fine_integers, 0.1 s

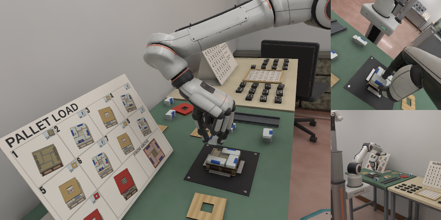R 583 254 88, 0 -1 -100, -100 -6 0, 11, tips 22 41 177, 23 83 179, 9 63 90, -15 61 79, -31 59 72. Base. Camera 419 871 483, 41 -81 -42, -90 -42 -9
58329,25378,8788,22782,-21549,178,1084,2152,4118,17680,2280,8314,17874,931,6350,8967,-1470,6070,7929,-3123,5914,7202,0,0,0

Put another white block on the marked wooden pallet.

57962,25926,8528,22240,-22301,-75,0,2222,5247,17371,2435,7195,17540,921,6290,9017,-1466,6079,7917,-3031,5875,7244,7,11,0
